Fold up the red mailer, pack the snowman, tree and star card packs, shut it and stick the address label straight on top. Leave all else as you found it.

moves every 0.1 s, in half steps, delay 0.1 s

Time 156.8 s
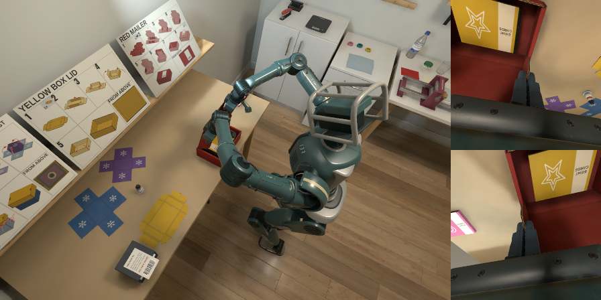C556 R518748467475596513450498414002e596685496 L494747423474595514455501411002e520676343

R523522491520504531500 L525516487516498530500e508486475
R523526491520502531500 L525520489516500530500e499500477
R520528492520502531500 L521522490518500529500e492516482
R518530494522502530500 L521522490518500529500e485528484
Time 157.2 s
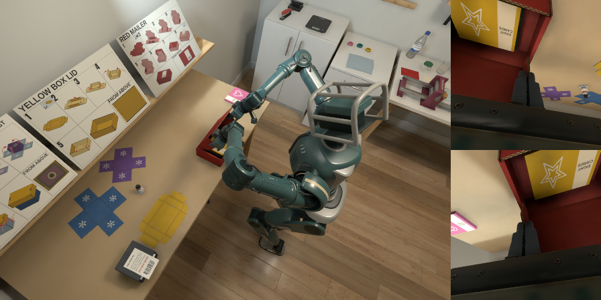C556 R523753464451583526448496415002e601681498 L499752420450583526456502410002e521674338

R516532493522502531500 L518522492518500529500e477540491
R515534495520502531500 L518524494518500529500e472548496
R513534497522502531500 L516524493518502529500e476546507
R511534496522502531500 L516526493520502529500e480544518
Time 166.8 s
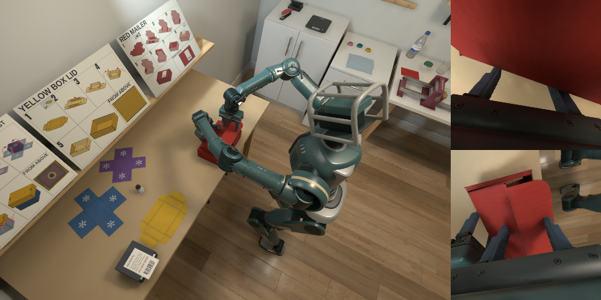C556 R523750445502600499589498454060e584682481 L491775455514595528456531416079e517708374

R500538500514500528500
R496536501511500523500 L502500500
R491534504509500516500
R484532509503500505500
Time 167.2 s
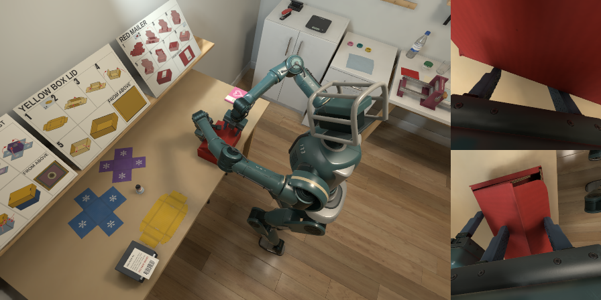C556 R523758445484598508587518455060e588678483 L491775455514595528456531416080e517709374

R479528510497500495500
R486524509498500498500
R495524503503500505500
R502524498
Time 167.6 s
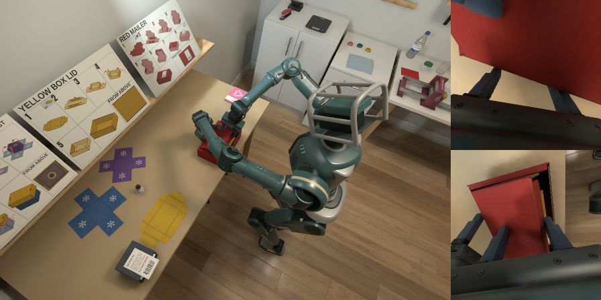C556 R520763447482598509587520455060e586681483 L491775455514595528456531416079e517709374

R504524499502500502500
R504520499
hold
hold
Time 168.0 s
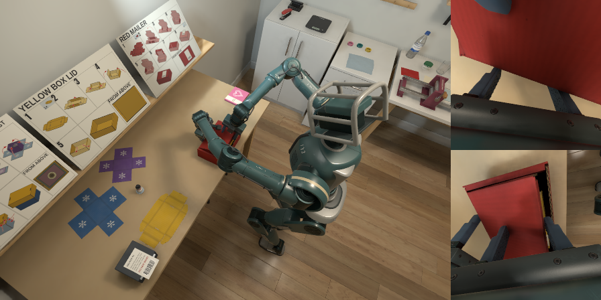C556 R521766446480598510586522455061e586681483 L491775455514595528456531416079e517709374

hold
R500506502500500498530
hold
hold
hold
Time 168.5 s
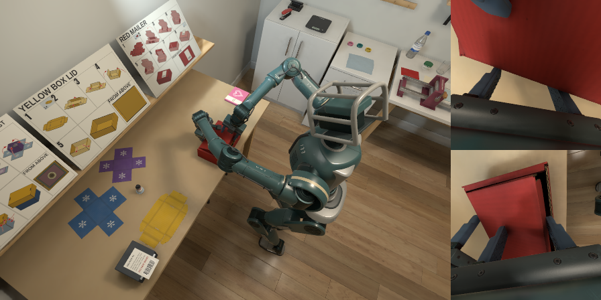C556 R521766446480598510587522455071e585681483 L491775455514595528456531416079e517709374

R498502500500500498500
hold
R505496497
R516492493
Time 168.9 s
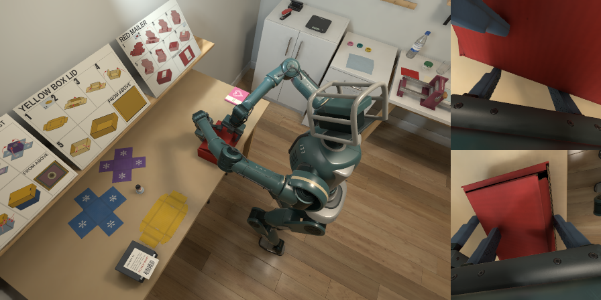C556 R521767446481598510587521455090e585682482 L492775455514595528456531416079e517709374

R530484486494500488500
R544474479483500467500
R544480479480500461500
R537504482484500470500
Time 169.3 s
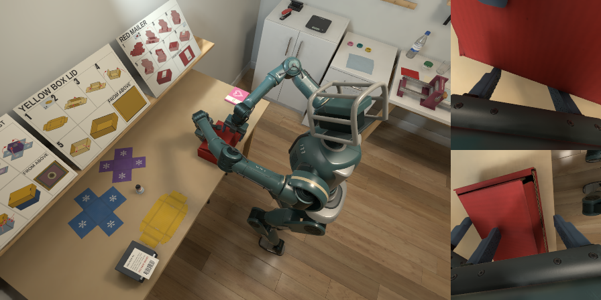C556 R528763443495600503589505454090e586683484 L492775455514595528456531416079e517709374

R525528487491500484500e491518502
R516544493495500493500e490518500
R509542496
R504530499
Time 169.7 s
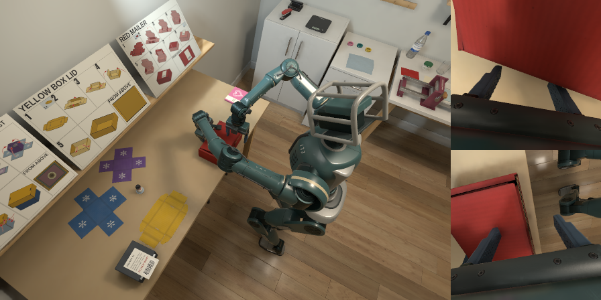C556 R532768441505600497589494454091e584686485 L492775455514595528456531416079e517709374

R502518498
R500514500
R500512500
hold
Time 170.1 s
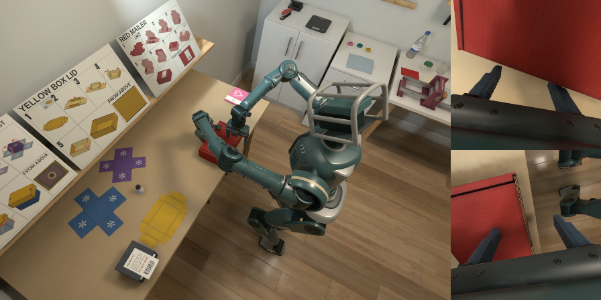C556 R532771441505600497589494454090e584687485 L492775455514595528456531416079e517709374

hold
R504466499492524498460 L500456498503500505460
R510426502485548501460 L503412488506502512500
R518412518484560507460 L498402454509504516500
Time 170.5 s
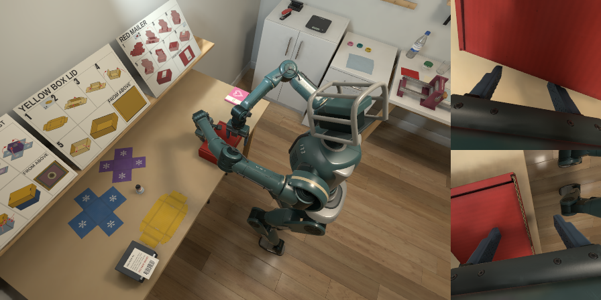C556 R533769440505600495586493449088e585686485 L492773455513595528456531416073e517706372

R531428538484562507460 L493430421510504519500e484424390
R539452562484564507460e595470560 L485460392511504517500
R549470583484564507460e608484565 L484480378509506516500
R555480592484562507460e619498564 L484490371507506514500
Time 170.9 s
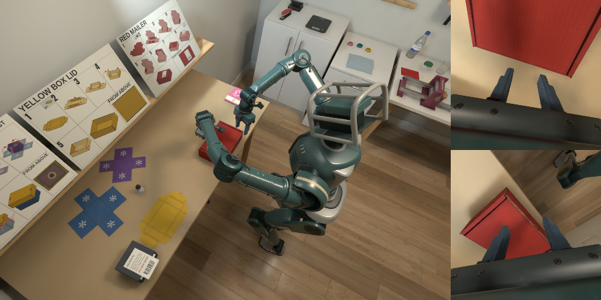C556 R538754448495598483555489417052e601678496 L490757440502594535450531419039e514691351

R557482595484562507460e625510557 L482492371507504514500
R557482595484562507466e626528551 L480492370509504516500
R557484593485562505500e623550546 L482492371509504516500
R557484595485562505500e622570540 L481492373507504514500e542540366
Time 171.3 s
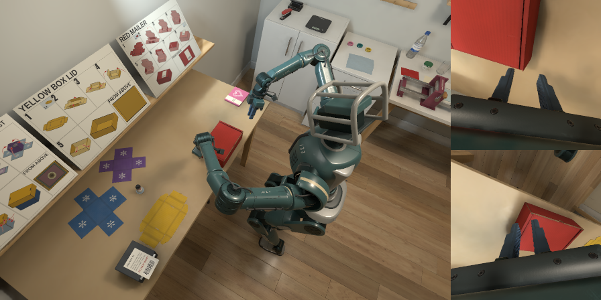C556 R552749470479595477507478403011e635684511 L486754409491590542443529423039e518690313

R554484596484562507500e619574525 L479492372507504514500e549556372
R556484597486562507500e610580512 L480492370507504516500
R554484588487558505500 L480492370507504516500
R534490557491538502500 L480494369507504516500
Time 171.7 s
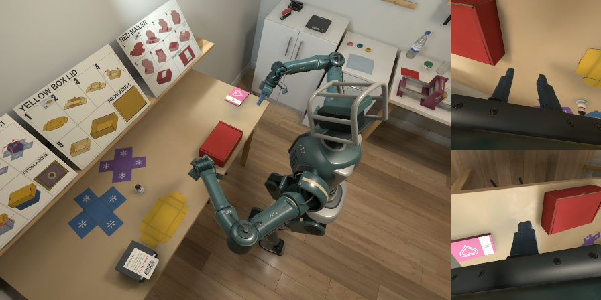C556 R564745490464591479465466413000e659700515 L482752382482586548437527427039e531702287

R511496523 L480492369507504516500
L478494368507504514500
L478494370507504514500
L480492369507504514500e574566463
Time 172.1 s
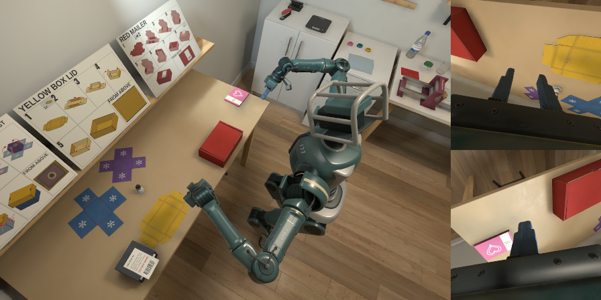C556 R566744495461590480456463418000e662702514 L479751358475581553433525430039e545714274

L480492369507504514500e567564474
L480492370507504514500e557556484
L480492370507504516500e543542491
R500502500 L482492371507504516500e534534495
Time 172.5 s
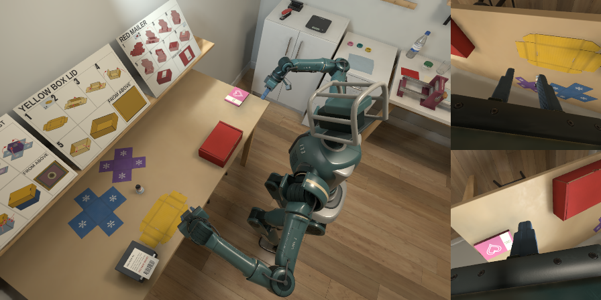C556 R566744495461590481456463418000e661702514 L474749330467574559428521434039e560728268

L482492371507504514500e516524500
L480492370507504514500e506512501
L482492379507504514500e496500501
L488494424506502510500e494496501
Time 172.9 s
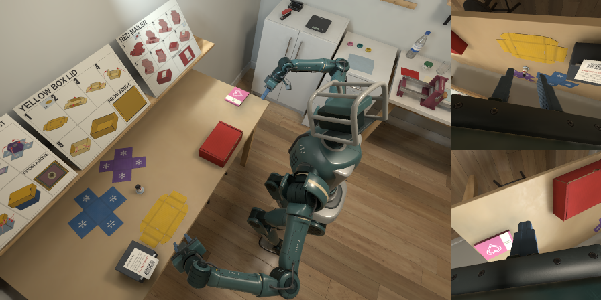C556 R566745495461590481456463418000e661702514 L470747302461566564424516437039e564733268

Le496498501
hold
L500500502
hold
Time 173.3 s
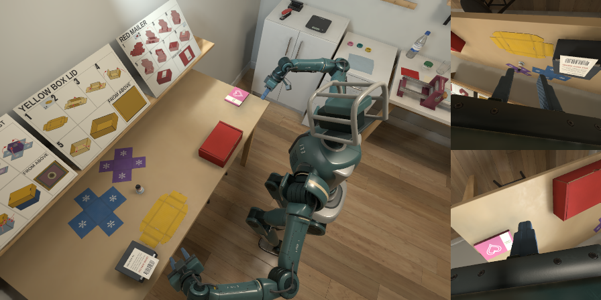C556 R566745495461590481456463418000e661702514 L469746293459563566423514438039e564733268

B500504500
B500510500
B499518501
B498524501
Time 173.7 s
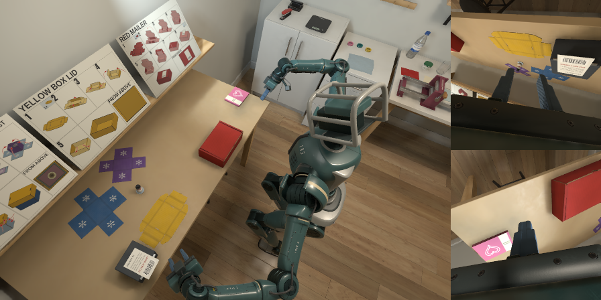C556 R565745493461590480456463418000e661702513 L468746291458563565423514438039e563733267

B497529501
B497532500
B497534501
B497533501
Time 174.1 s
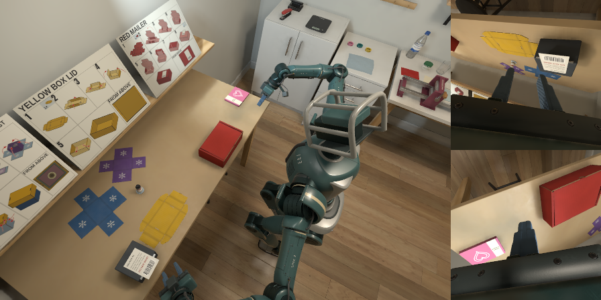C556 R559745479461590480456463418000e654702499 L462746277458563565423514438039e557733252

B498531501
B498528501
B498523501
B498517500
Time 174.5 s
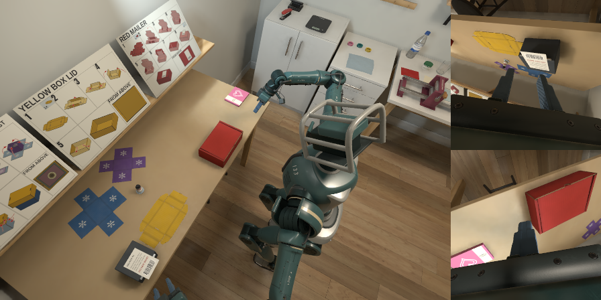C556 R554745468462590480457464418000e649702488 L458746265458563565423514437039e553733241

B499510500
hold
hold
hold
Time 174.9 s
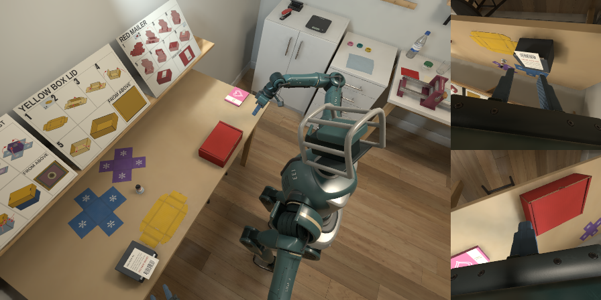C556 R553745465462590480457464418000e648702485 L457746262458563565423514437039e551733238

hold
hold
L492514508522490484500
L486528515542482468500
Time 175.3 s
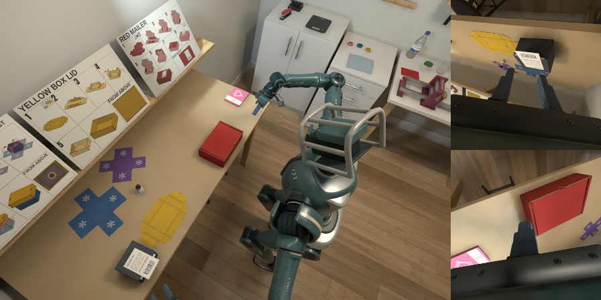C556 R553745465461590480457464418000e648702486 L457746263458562566424516437039e552733239

L482534518550478462500
L482532518551476462500e482502506
L482532518551476464500e484510509
L482532516549478466500e484512509
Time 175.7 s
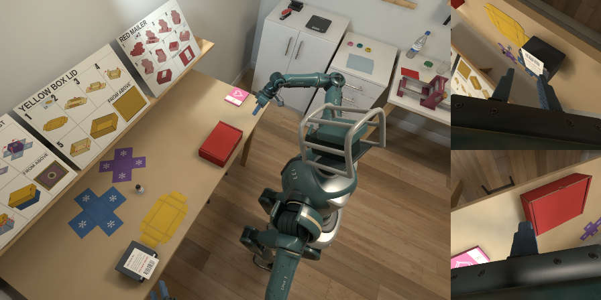C556 R553745465461590480457463418000e648702486 L453753266461546580445558440039e548732239

L487524513537484473500
L492516508525488481500
L494510507518492486500
L494512507517492487500
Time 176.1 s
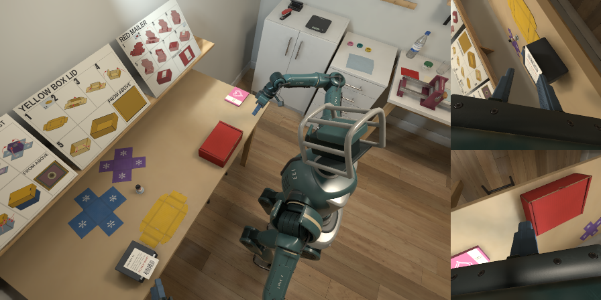C556 R553745465461590480457463418000e648702486 L450758269459533585464580452039e545734241

L495510505517492489500e501544515
L494514507522488484500e500582529
L488522516535484473500e497590540
L485526521545480465500e499576539
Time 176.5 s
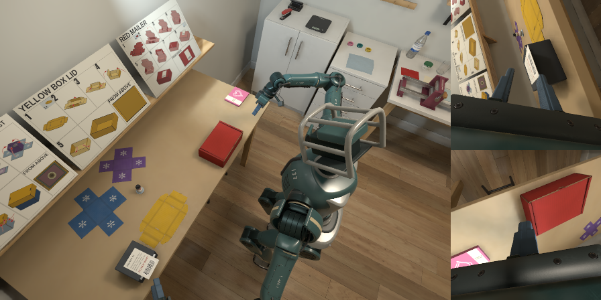C556 R553744465461590480457464418000e648702486 L449761270456523587476590464039e545743244

L485526523550478462500e509562533
L488520518542480468500e516544522
L494510509522488482500
L498502502
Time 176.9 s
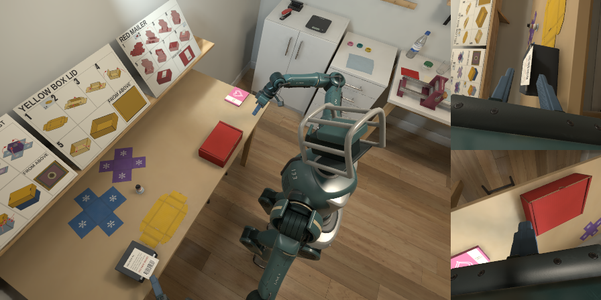C556 R553745465461590480457464418000e648702486 L446766274447507585504600494039e547757251

hold
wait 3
L502500500
hold
L502500500
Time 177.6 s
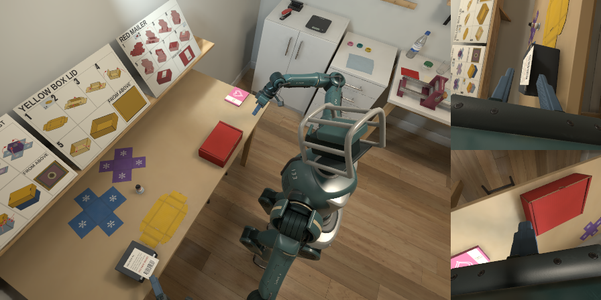C556 R553745465461590480457464418000e648702486 L446766274447507585504600494039e547757251

hold
hold
L497508512
L497510514
L498506508
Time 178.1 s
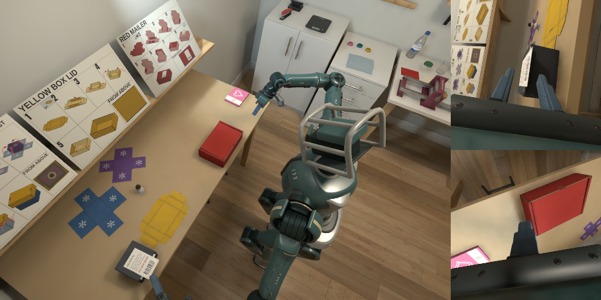C556 R553745465461590480457464418000e648702486 L446767276447507585504600494039e547757251

hold
hold
R500502500 L500498500
R500508500e500508500 Le502510500
R500516500e500516500 Le502516498
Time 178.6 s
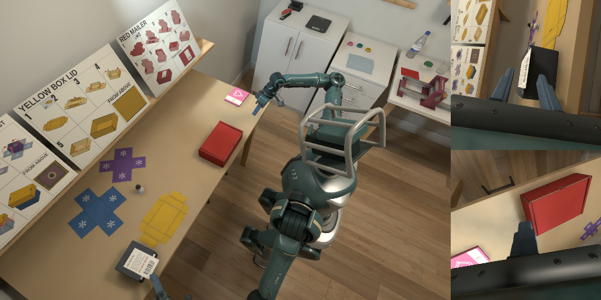C556 R553745465461590480457464418000e648702486 L446767276447507585504600494039e547758252

R500522500e500524500 Le503520495
R500528500e500530500 Le504520491
R500534500e500534500 L500498498e504522491
R500538500e500538500 Le504524491
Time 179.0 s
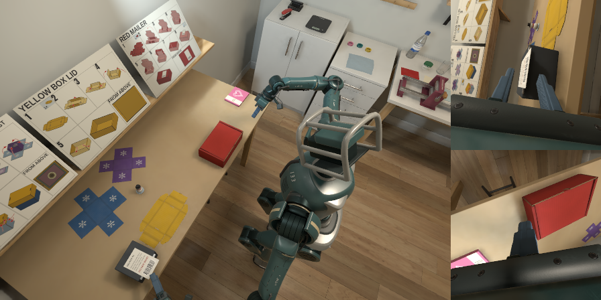C556 R553750465461590480457464418000e648707486 L446767276447507585504600494039e548762251

R500540500e500540500 Le502526490
R500540500e500540500 L500500500e502526490
R500536500e500538500 L498500500e502524492
R500532500e500534500 Le502522492
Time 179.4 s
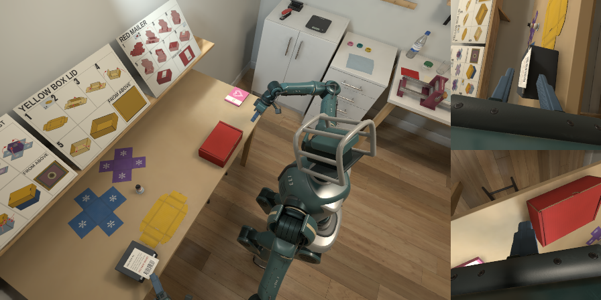C556 R553760465461590480457464418000e648717486 L446767276447507585504600494039e548768248

R500528500e500528500 L500502500e501520494
R500520500e500520500 L500502500500500500500e503514497
R500512500e500512500 Le500508498
hold
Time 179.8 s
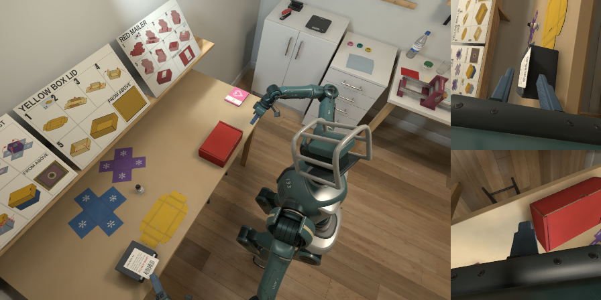C556 R553764465461590480457464418000e648721485 L446767276447507585504600494039e548771247

R500502500
hold
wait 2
L494506509e498494498
L487512520e495488495
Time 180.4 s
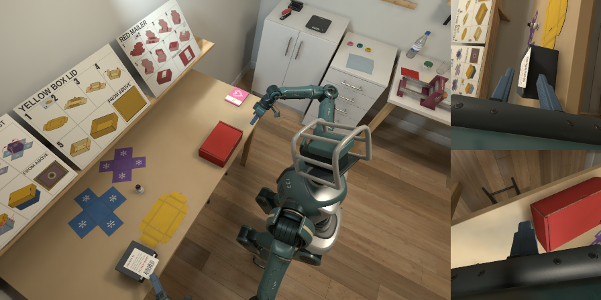C556 R553764465461590480457464418000e648722485 L446767276447507585504600494039e548771247

L482510527e491482494
L484506527e491480494
L490500516
L497502505
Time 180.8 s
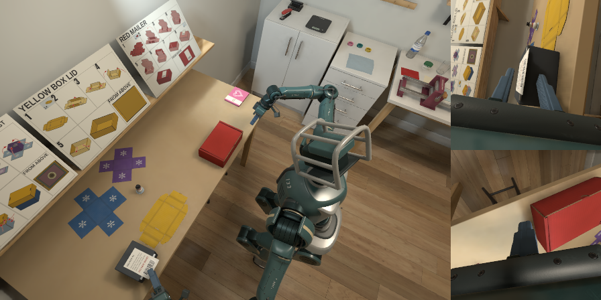C556 R553764465461590480457464418000e648722485 L442768281447507585504600494039e546768246

hold
hold
L500500500500500500460
hold
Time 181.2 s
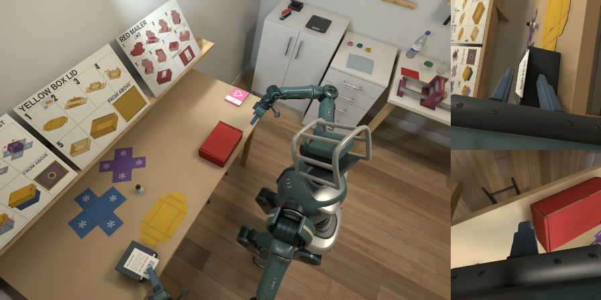C556 R553764465461590480457464418000e648722486 L442769282447507584504600494039e546767246

hold
hold
hold
hold
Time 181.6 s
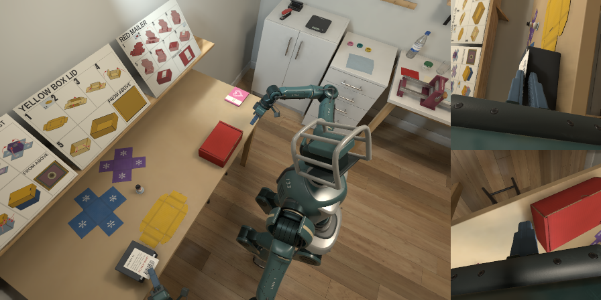C556 R553764465461590480457463418000e648722485 L442768282447507585504600494006e546767246

hold
hold
hold
hold
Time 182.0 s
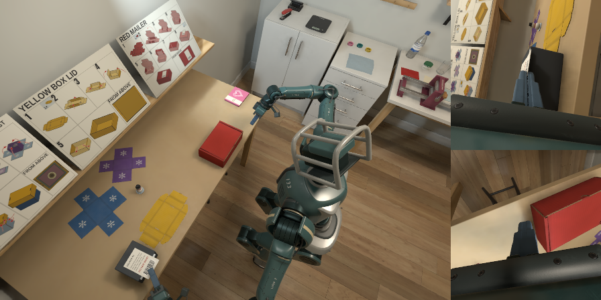C556 R553765465461590480457463418000e648722485 L442767282447505585503600496000e546768246

L500508498
L502494498e505482489
L507478495e508468481
L514450493e513458476
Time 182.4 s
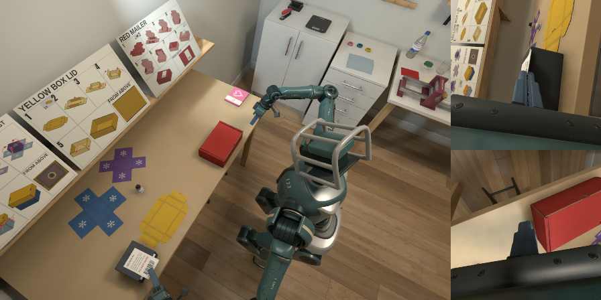C556 R553765465462590480457464418000e648722485 L442767282447506584504600495000e546767245

L517434496e517458477
L519432506e518474484
L524436520
L533456553
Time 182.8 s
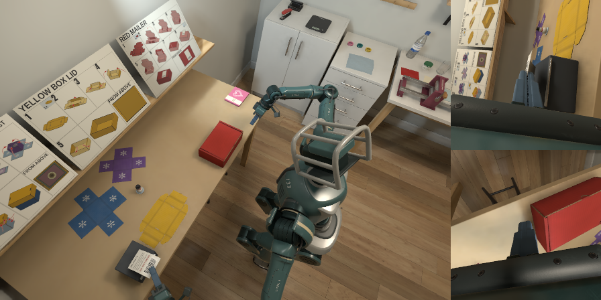C556 R553765465461590480457463418000e648722486 L447752283447507585504600494000e551759240

L541476583
L543490600500502502500e525512497
L542496604e521510499
L540498603500502500500e511502498
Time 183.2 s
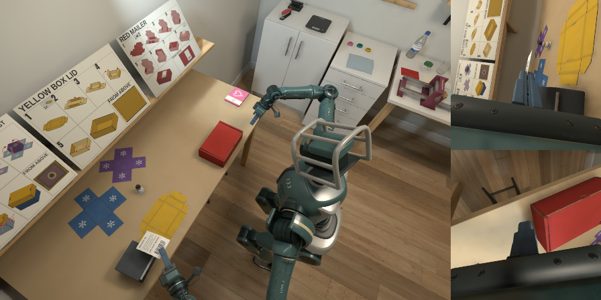C556 R553764465461590480457464418000e648722486 L455749303448507585503600494000e557760239

L542500604e505490495
L542498606500502500500e495482495
L542500606
L540500603500504500500
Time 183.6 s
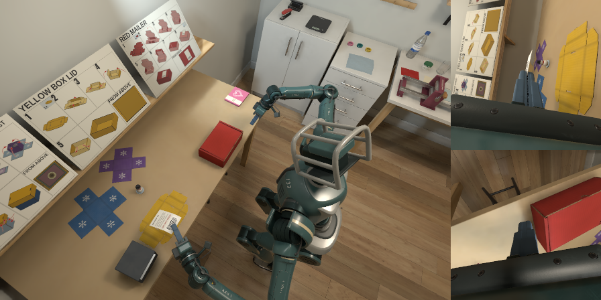C556 R553765465462590480457464418000e648722485 L463748322449507585504600494000e557758239

L539500599
L532500577
L521498552
L514498538
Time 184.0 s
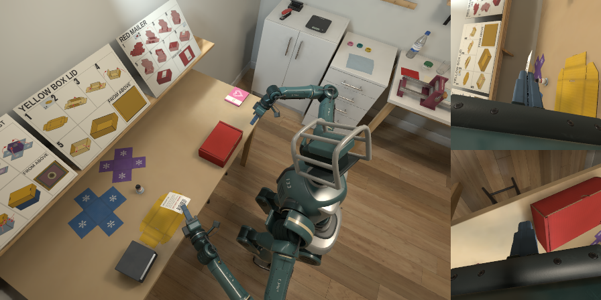C556 R553765465461590480457464418000e648722485 L471749341450508586504600494000e550748238

L514500536
L514500536
L515498534500502502500
L512498529
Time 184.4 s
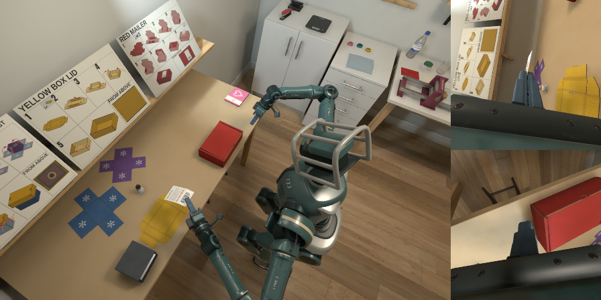C556 R553764465461590480457464418000e648722485 L474749350450507587503600494000e543739239

L510498527
L510500527500500500500
L510500527
L511498525
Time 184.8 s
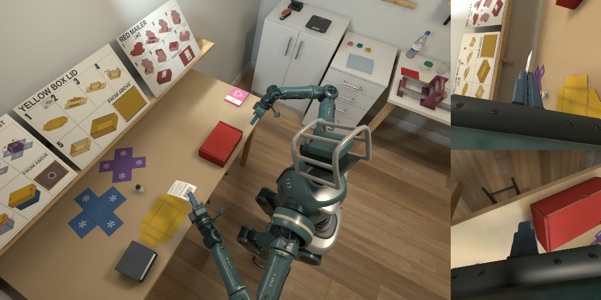C556 R553765465461590480457464418000e648722485 L476748355451507587503600494000e540735241

L511500525
L509500523500502500500
L512498529
L522496558502500500500
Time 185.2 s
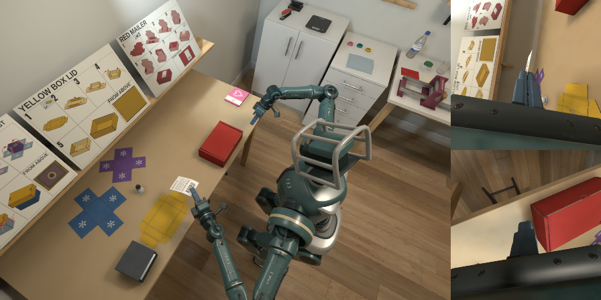C556 R553765465461590480457464418000e648722486 L478749360451507587503600494000e536735243

L534498587502500500500
L541500601
L540498603500502500500
L540498603
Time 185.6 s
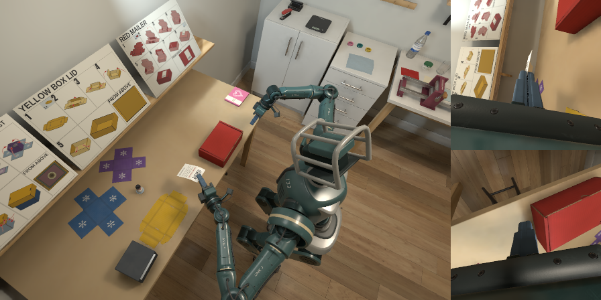C556 R553764465461590480457464418000e648722485 L486748381452507587503600494000e518742258

L540500603502502500500
L540498603
L538498603
L540498603500502498500
